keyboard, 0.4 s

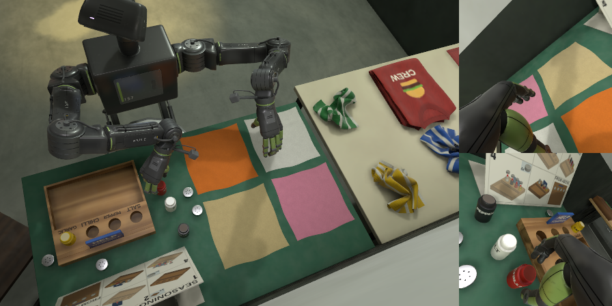R -121 1134 429, 0 100 0, -47 0 -88, 53, tips 15 13 124, 24 80 126, 6 81 126, -10 41 66, -22 39 60. L 221 1010 555, 0 100 0, -38 0 93, 96, tips 15 12 123, 21 -106 124, 4 -106 125, -13 -107 122, -28 -104 102. Base. Camera 1216, 10 89 44, 99 -11 0

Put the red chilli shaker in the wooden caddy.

R> f9
